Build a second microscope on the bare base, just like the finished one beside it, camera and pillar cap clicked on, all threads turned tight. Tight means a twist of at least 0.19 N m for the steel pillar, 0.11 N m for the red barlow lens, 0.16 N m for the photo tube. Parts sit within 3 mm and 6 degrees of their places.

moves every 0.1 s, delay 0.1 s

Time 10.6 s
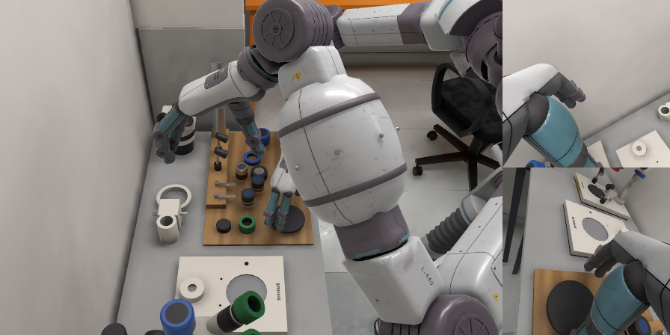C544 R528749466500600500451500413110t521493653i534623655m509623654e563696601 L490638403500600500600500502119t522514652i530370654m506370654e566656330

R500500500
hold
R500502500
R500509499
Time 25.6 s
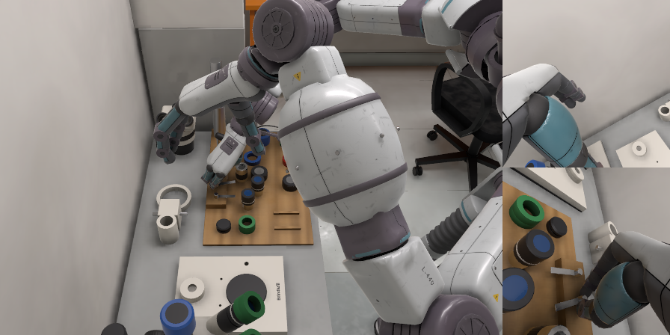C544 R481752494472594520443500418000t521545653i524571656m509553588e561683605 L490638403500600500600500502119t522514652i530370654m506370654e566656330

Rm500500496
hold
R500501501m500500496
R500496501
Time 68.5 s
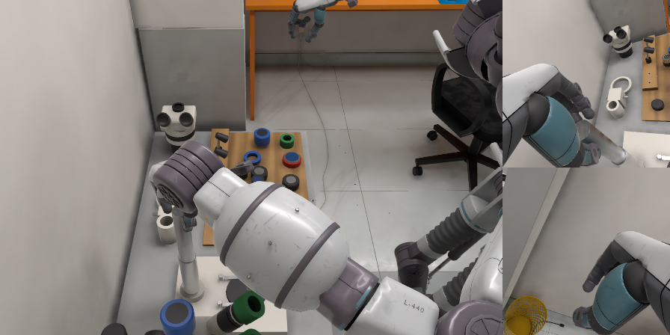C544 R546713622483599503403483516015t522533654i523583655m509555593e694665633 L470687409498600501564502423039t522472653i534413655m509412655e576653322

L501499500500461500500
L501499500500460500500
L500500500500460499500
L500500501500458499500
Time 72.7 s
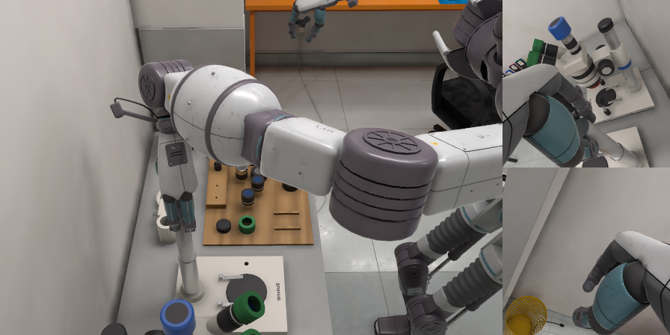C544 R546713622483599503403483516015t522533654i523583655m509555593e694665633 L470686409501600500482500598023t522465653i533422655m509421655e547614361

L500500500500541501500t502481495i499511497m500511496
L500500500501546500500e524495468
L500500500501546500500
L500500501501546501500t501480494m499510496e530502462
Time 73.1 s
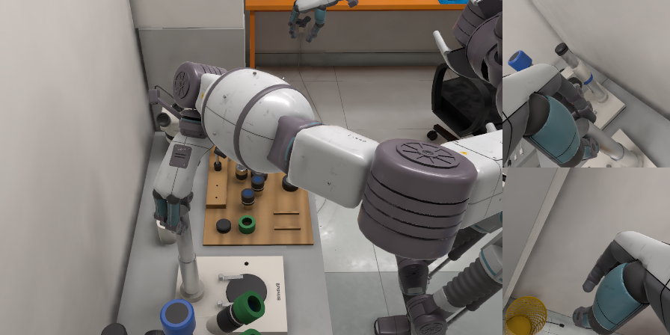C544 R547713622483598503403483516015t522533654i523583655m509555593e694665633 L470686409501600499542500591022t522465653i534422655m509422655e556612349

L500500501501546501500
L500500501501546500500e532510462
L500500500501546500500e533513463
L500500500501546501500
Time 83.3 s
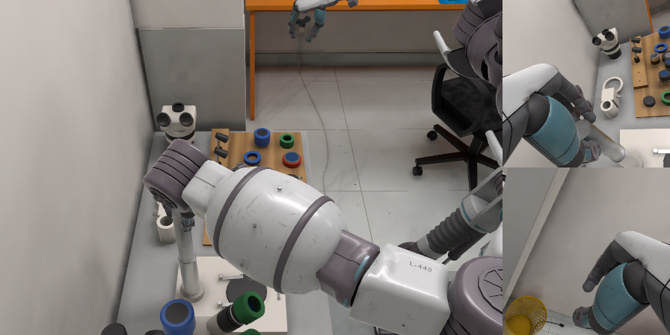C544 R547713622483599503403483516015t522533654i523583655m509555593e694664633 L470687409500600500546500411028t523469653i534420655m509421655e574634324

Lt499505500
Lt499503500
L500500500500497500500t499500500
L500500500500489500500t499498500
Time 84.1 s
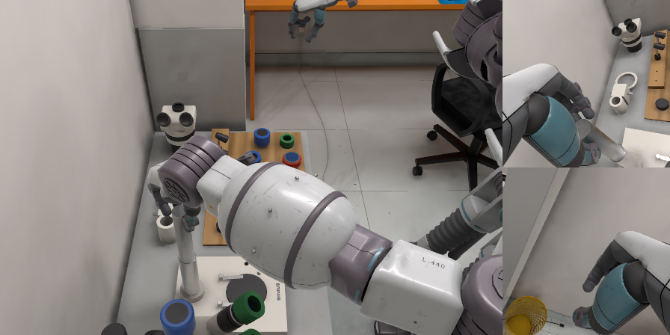C544 R547713622483599503403483516015t522533654i523583655m509555593e694664633 L470687409500600500572500431039t522472653i534413655m509413655e578628322

L500500500500465501500
L500501501500464500500
L500501501499463500500
L500500501499461500500
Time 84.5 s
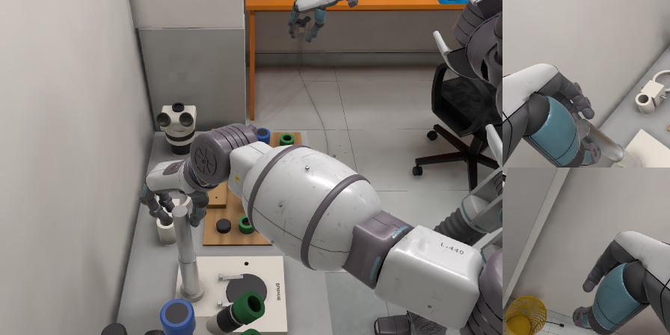C544 R547713622483599503403483516015t522533654i523583655m509555593e694664633 L470687409500600501597500475039t521472653i534413655m509413655e578624323

L500500500499458500500
L500500500499456500500e475485524
L500500500499454500500
L500500501498454500500e466484535
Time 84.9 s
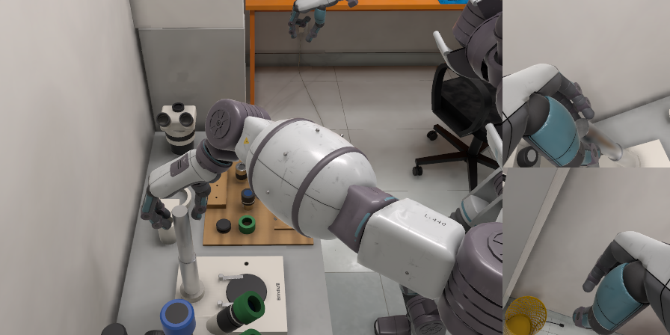C544 R547713622483599503403483516015t522533654i523583655m509555593e694664633 L470686409500600501594500534039t521472653i534413655m509413655e570619331

L500502501498454499500
L499500501498453499500e466490539
L500500500499453499500e467492541
L500501500499454498500e469494541
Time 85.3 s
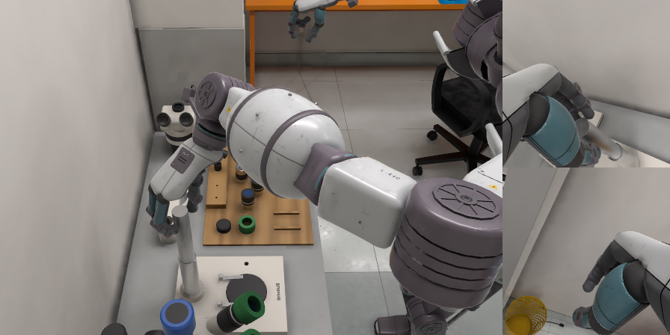C544 R547713622483599503403483516015t522533654i523583655m509555593e694664633 L470686409499600501553500585039t521472653i534413655m509413655e557615346

L501501500499454498500e473484543
L500500501498454498500e478474547
Re500503499 L500498501498460499500e483477540
L500499501499469499500e488488529
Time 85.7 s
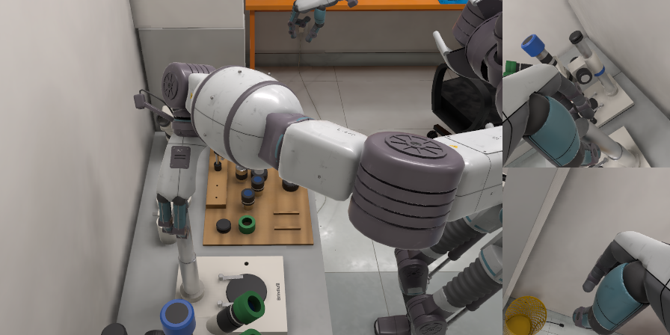C544 R546712622483599503403483516015t522533654i523583655m509555593e694664633 L470686409499600501491499600039t521472653i534413655m509413655e548607362

L501503500500481498500e493495517
L500497499
hold
hold
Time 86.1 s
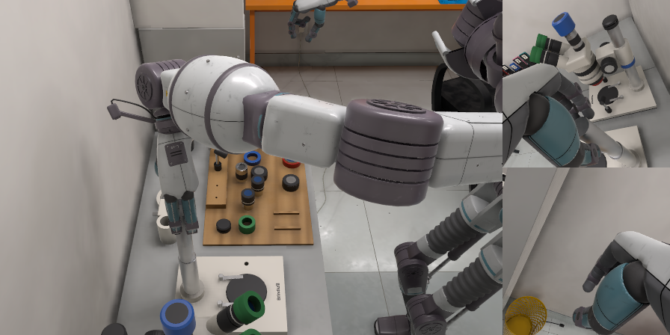C544 R546713622483599503403483516015t522533654i523583655m509555593e694665633 L470687409500600500469500595039t521472653i534413655m509413655e547606366

hold
Lt500496500i500504500m501504500
Lt500495500i500505500m501505500
Lt500495500m500505500
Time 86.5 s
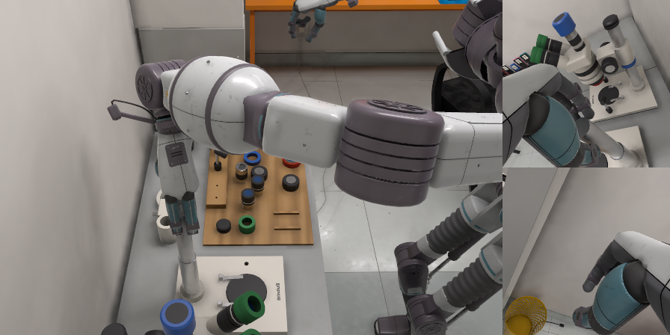C544 R547713622483599503403483516015t522533654i523583655m509555593e694665633 L471687409500600500469500595035t522470653i534415655m509414655e547606366

Lt500496500i500505500m500505500
Lt500496500i500505500m500505500
Lt500496500i500505500m500505500
Lt500499500i500501500m500501500
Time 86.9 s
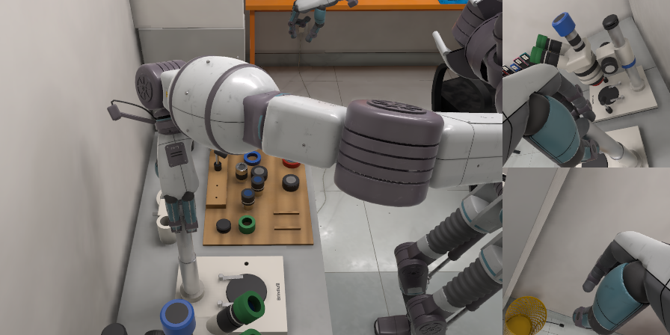C544 R547713622483599503403483516015t522533654i523583655m509555593e694665633 L471687409500600500469500595026t522466654i534420655m509420655e547606366

Lt500491498i499504499m499504498
Lt501483495i498507497m499507496
Lt502479494i498510497m499510496
L500500500500506500500t502480494
L500499500500516500500t502480494i499511497m500511496
L500499500500528501500e512492485
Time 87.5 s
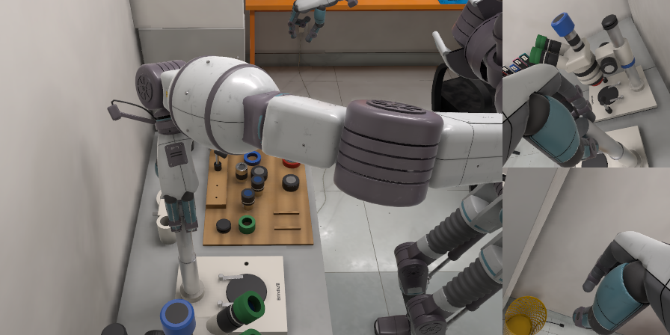C544 R546713622483599503403483516015t522533654i523583655m509555593e694665633 L470687409501600500474500597023t522464653i533420654m508421654e548606365

L500500500500538501500
L500500500500544501500e523492470
L500500500500546500500
L500500500500546500500e528501462
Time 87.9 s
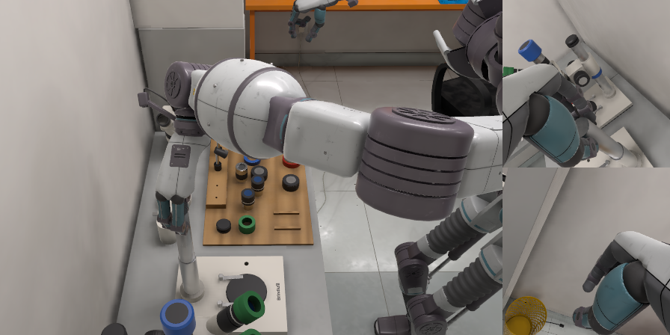C544 R547713622483599503403483516015t522533654i523583655m509555593e694665633 L471687409500600499529500596023t522464653i534421654m509421654e556603354

L499500500501546501500e531505459
L500500500501546501500
L500500500501546501500e533513459
L499500500501546500500
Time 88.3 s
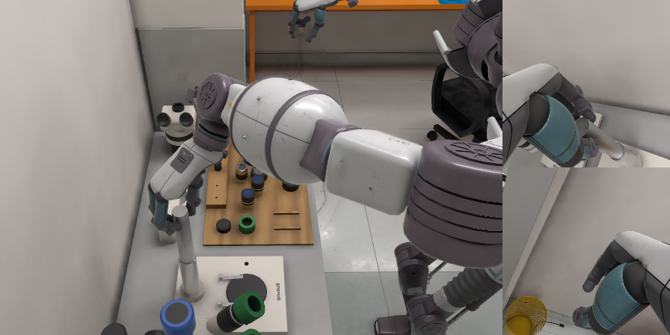C544 R547713622483599503403483516015t522533654i523583655m509555593e694665633 L471687409500600499582501558023t521464653i534421654m509421654e568606338

L499500500501546500500e529519466
L499500500502544500500
L499500501502541500500e521517477
L499499501502538500500
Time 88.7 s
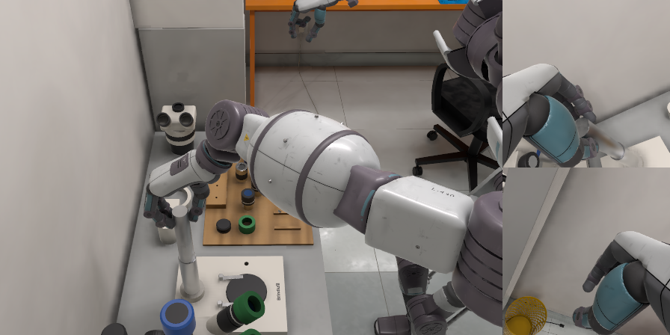C544 R547713621483599503403483516015t522533654i523583655m509555593e694665633 L471687409500600499600500497023t521464653i534422654m509421654e578613327

L499499501501535500500
L499499501501534500500
L499499502501534500500e498526493
Re500502500 L499499502501534500500e493536495
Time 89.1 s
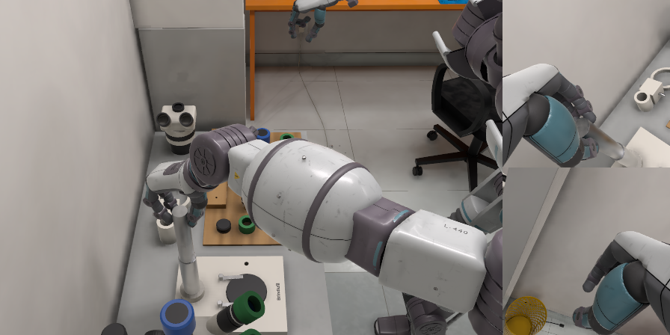C544 R547713621483599503403483516015t522533654i523583655m509555593e694665633 L471687409500600499586500449023t522465653i534422654m509422654e580621323

L500499501501534500500
L500499502501531500500
L500499502501525499500
L500499502500515499500
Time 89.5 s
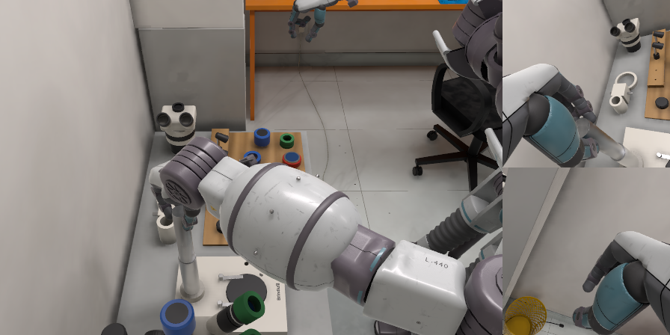C544 R546713621483599503403483516015t522533654i523583655m509555593e694666633 L471687409499600500554500416023t522465653i534422654m509422654e576632323

L500499502500506499500
L500499502t501478494m500508497
hold
Lt501481495i498508498m500507497
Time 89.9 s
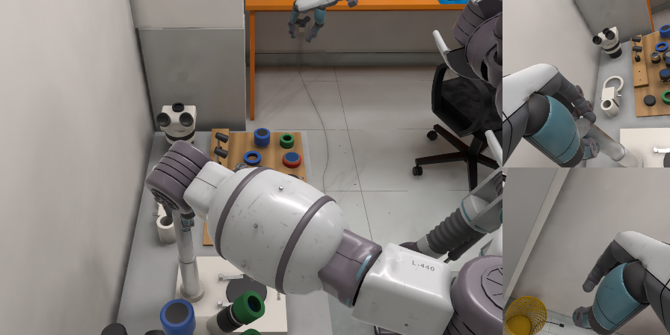C544 R547713621483599503403483516015t522533654i523583655m509555593e694666633 L471687409499600500547500412023t522465653i534422654m509422654e575633324

Lt500492498i499503499m500503499
Lt500501500i500499500m499500500
hold
Li500499500m500499500
Lt500499500i500499500m500498500
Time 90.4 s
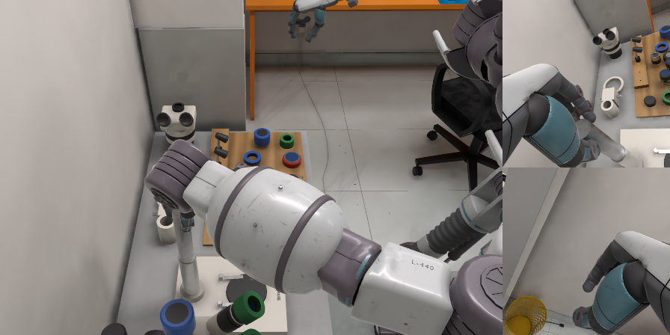C544 R547713622483599503403483516015t522533654i523583655m509555593e694666633 L470687409500600500547500412027t522468654i534421654m509421655e574633324

Lt500501500i500497500m500497500
Lt500504499i500493500m500493500
Lt500505499m500493500
Li500495500
Lt499500500
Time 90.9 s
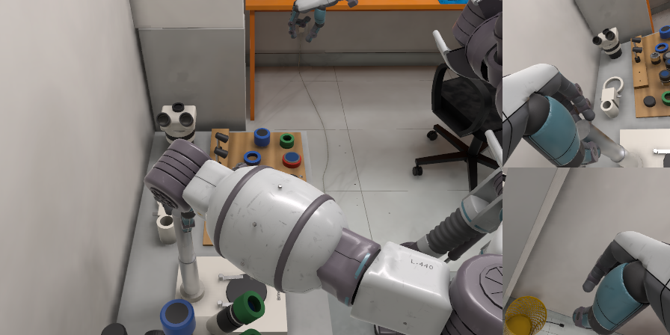C544 R547713622483599503403483516015t522533654i523583655m509555593e694666633 L471687409500600500547500412038t522472653i534414654m509414655e574633324

L500500500500492500500t500498500
L500500500500482500500
L501500500500474500500
L501500500500469500500e513484494
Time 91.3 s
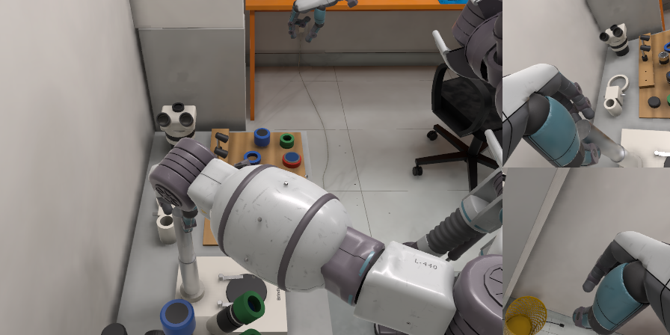C544 R546713622483599503403483516015t522533654i523583655m509555593e694666633 L470687409500600500561500421038t522471653i534413654m509413655e577630323

Re500495501 L501500500500466500500
L500499501500466501500
L500499501500466501500e501493501
Re500505499 L501505501499464500500e493512502
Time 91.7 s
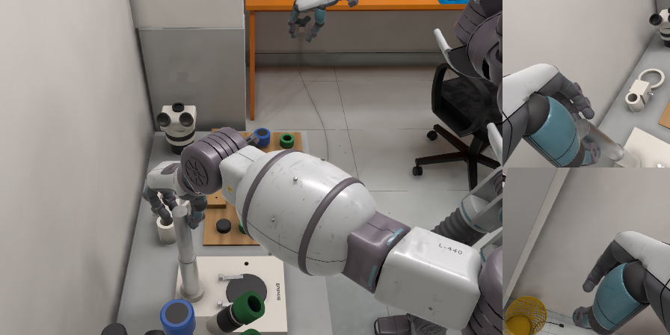C544 R547713622483599503403483516015t522533654i523583655m509555593e694665633 L470686409500600500590500457038t522471653i534413654m509413655e580623322

Re500504500 L500501500499460500500e486513506
L499496500499457501500
L499497501499455500500
L500504501499454499500e470488527
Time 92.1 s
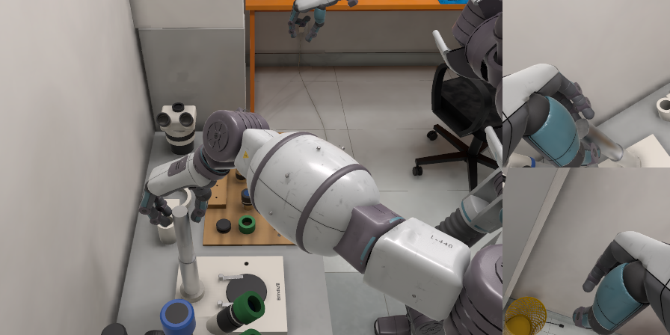C544 R546712621483598503403483516015t522533654i523583655m509555593e694665633 L470686409499600501599501514038t522471653i534413654m509413655e573625327

Re500497500 L499501501499454500500e468486532
L500500501498454500500e467483536
L500499500498454499500e466481541
L500500500498453499500
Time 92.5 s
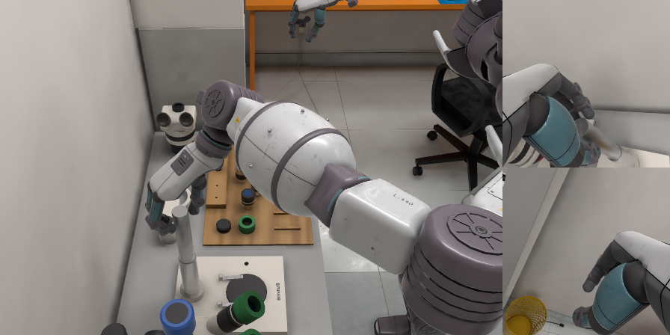C544 R547713622483599503403483516015t522533654i523583655m509555593e694665633 L470687409499600501570500571038t522471653i534413654m509413655e560619340

L500500501499453498500e469484544
L500500501499454498500e475474545
L500499500499454499500e478470546
Re500500500 L501499500498457499500e483473544
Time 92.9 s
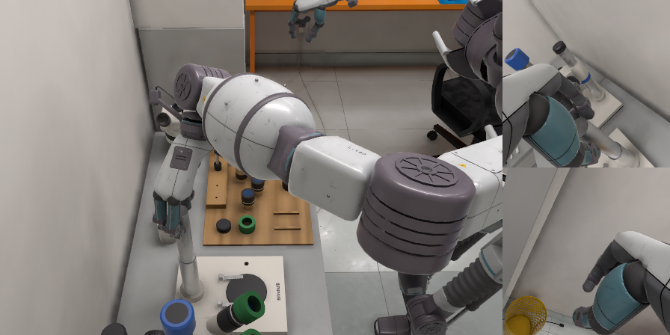C544 R546713622483599503403483516015t522533654i523583655m509555593e694665633 L470687409499600501512499599038t522471653i534413654m509413655e550611357

L501500500499466498500e486484534
L500499500499478498500
L500500499500490499500
hold
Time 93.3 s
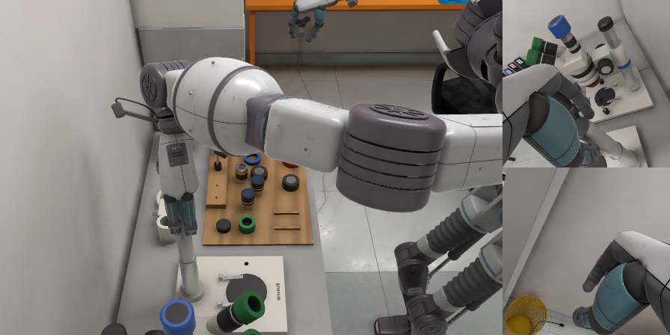C544 R547713622483599503403483516015t522533654i523583655m509555593e694665633 L470687409500600500470500595038t522471653i534413654m509413655e546607366

hold
hold
L500500501t500498500i500502500m500503500
Lt500496500i500504500m500505500
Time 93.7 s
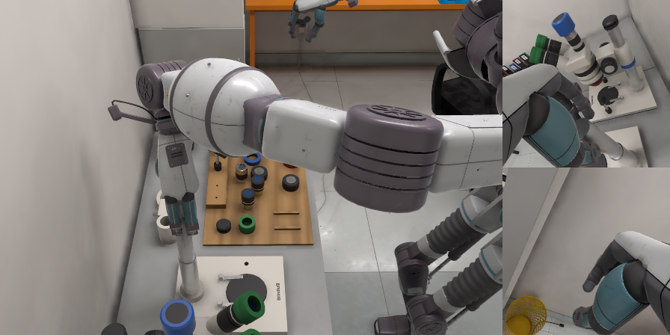C544 R547713622483599503403483516015t522533654i523583655m509555593e694665633 L471687409500600500469500595038t522471653i534413654m509413655e547607366

Li500504500m500505500
Lt500497500i500505500m500505500
Lt500497500i500505500m500505500
Li500505500m500505500
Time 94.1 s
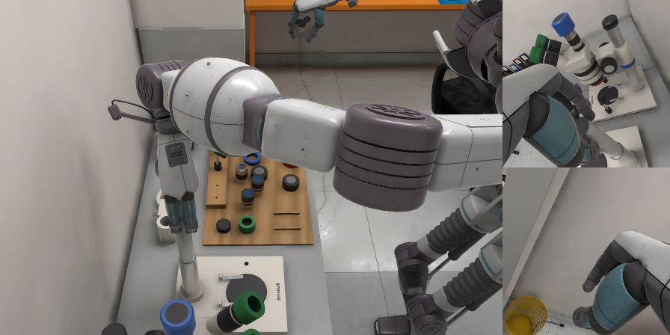C544 R547713622483599503403483516015t522533654i523583655m509555593e694665633 L470687409500600500469500595028t522467653i534418654m509419655e546607366

Lt500497500i500505500m500500499
Lt500496499i499502499m500503498
Lt501488497i499505498m500507497
Lt501485496i498507497m500509497
L500500501500503500500t501488497i499506498m500507498
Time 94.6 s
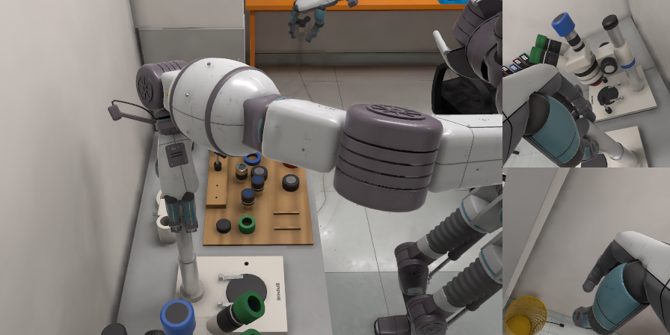C544 R547713622483599503403483516015t522533654i523583655m509555593e694665633 L471687409500600500469500595023t522465653i534421654m509421654e546607366

L500499500500512500500t501488497i499507498m500508498
L500499500500524500500e510490490
L500500500500536500500
L500500501500543501500t500486496
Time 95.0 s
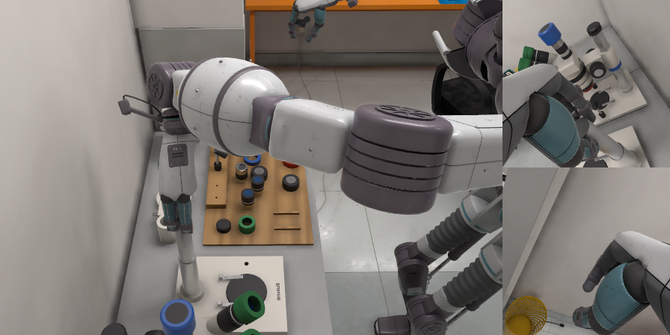C544 R547713622483599503403483516015t522533654i523583655m509555593e694665633 L471687409501600500500500600023t522465653i534421654m509421654e550605361

L500500500500546501500t501484496i499508498m499509497e525496466
L500500500501546501500t501482495i498509498m499510496
L500500500501546500500t501481495e530504460
L500500500501546500500
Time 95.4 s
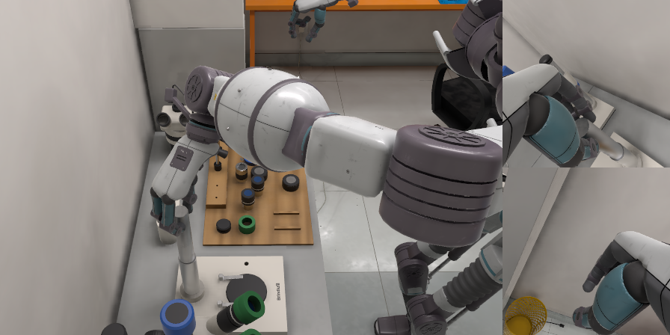C544 R547713622483599503403483516015t522533654i523583655m509555593e694665633 L470687409500600499561500579023t522464653i533421654m508422654e561605347

L500500500501546501500i499509497e531511462
L500500500501546501500
L500500500501546500500e530518465
L499500500502544500500
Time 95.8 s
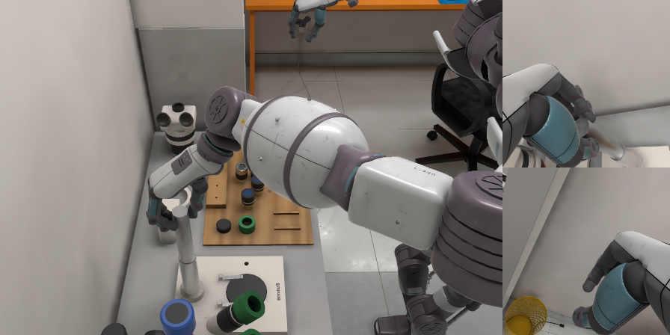C544 R547713621483599503403483516015t522533654i523583655m509555593e694665633 L471687409500600498597500525022t522464653i534422654m508422654e573610332

L499500500502542500500e521517477
L499500500502539500500
L499500501501536500500
L499500501501534500500e505514492
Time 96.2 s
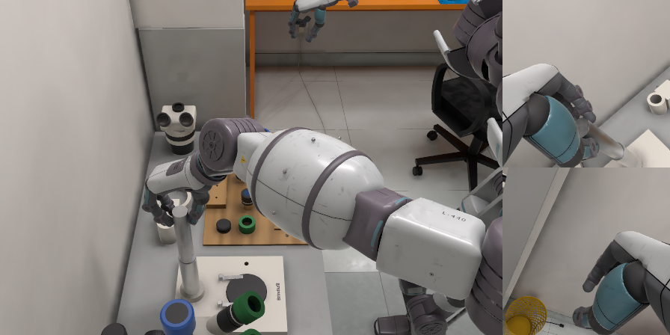C544 R547713622483599503403483516015t522533654i523583655m509555593e694665633 L471687409500600499595500469022t522465653i534422654m508422654e580617324

L499500501501533500500e500523492
L499499501501534500500e495537494
L499500501501535499500
L499500501501532499500
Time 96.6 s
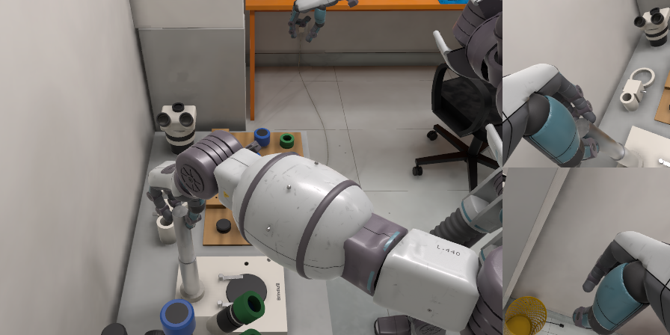C544 R547713621483599503403483516015t522533654i523583655m509555593e694665633 L471687409499600499569500428022t523465653i534422654m508422654e578628322

L499500502501527499500
L499499502501518499500t499481494m500508497
L500499502501509499500
hold
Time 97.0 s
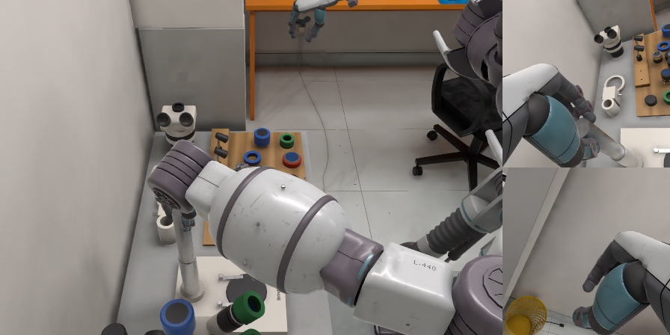C544 R547713622483599503403483516015t522533654i523583655m509555593e694665633 L471687409499600500546500411022t523465653i534422654m508422654e575633324

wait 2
Lt499490497i499504499m500504498
Lt501500500i500499500m500501500
Lt500501500m500499500
Li500499500
